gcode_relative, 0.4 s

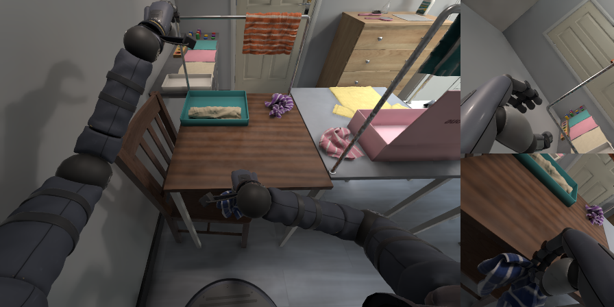R 428 -51 818, 10 0 -99, 99 1 10, 0, tips 16 44 122, 21 58 125, 4 56 125, -13 52 122, -27 54 110. L 807 118 1186, 82 -10 -56, -56 6 -83, 45, tips 15 -17 124, 21 -77 125, 4 -77 125, -12 -78 122, -28 -79 109. Base. Head -4 48. Camera 129 -6 1346, 67 -5 -74, -7 -100 0

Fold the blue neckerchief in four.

T1 G91 G1 X25.3 Y0.7 Z-10.6 A0.1 B3.1 C-0.9 S0.0
T2 G91 G1 X0.0 Y0.0 Z0.0 A0.0 B0.0 C0.0 S45.0
